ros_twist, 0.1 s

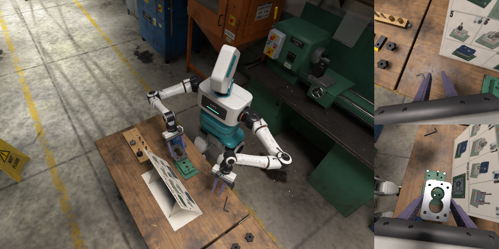R 441 -23 989, 9 40 -91, 98 -22 0, 82. L 488 340 1000, 33 8 -94, 22 -98 0, 32. Base. Camera 1111 630 2310, -50 -44 -75, -69 72 4

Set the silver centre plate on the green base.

right_twist: {linear: {x: -0.003, y: 0.122, z: -0.014}, angular: {x: 0.00, y: 0.00, z: 0.00}}
right_gripper: {position: 0.072}
left_twist: {linear: {x: 0.000, y: 0.000, z: 0.000}, angular: {x: 0.00, y: 0.00, z: 0.00}}
left_gripper: {position: 0.032}
cmd_vel: {linear: {x: 0.000, y: 0.000}, angular: {z: 0.00}}
